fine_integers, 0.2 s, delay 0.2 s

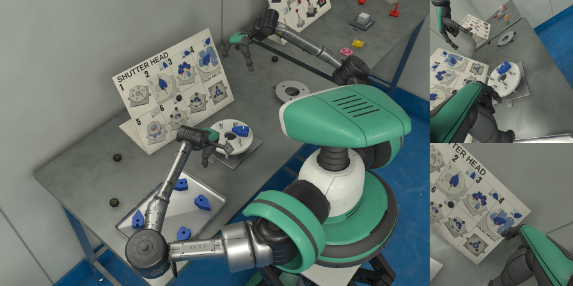R 578 -292 221, -1 0 -100, 100 0 -1, 96, tips 15 -12 123, 23 106 124, 6 106 125, -10 40 66, -21 39 60. L 421 35 120, 2 0 -100, -34 94 0, 39, tips 14 -10 124, 15 -84 125, 6 -44 74, -10 -41 65, -22 -40 58. Base. Camera -148 669 1152, 43 -50 -75, -75 -66 0
57837,-29233,22087,-22157,-22181,41,9600,1505,-1229,12299,2325,10553,12429,612,10630,12534,-974,4029,6637,-2105,3891,6002,42073,3527,11996,-5389,30760,-26,3921,1449,-954,12408,1476,-8375,12545,636,-4376,7374,-965,-4080,6515,-2172,-3962,5841,0,0,0

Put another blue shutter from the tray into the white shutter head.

57852,-29225,22076,-22163,-22185,55,9600,1492,-1200,12307,2312,10562,12425,593,10631,12533,-976,4028,6619,-2086,3900,6007,41086,15765,10118,-3833,31102,187,3918,1445,-966,12409,1478,-8395,12545,638,-4377,7386,-966,-4001,6588,-2081,-3864,5978,-1,-9,-2
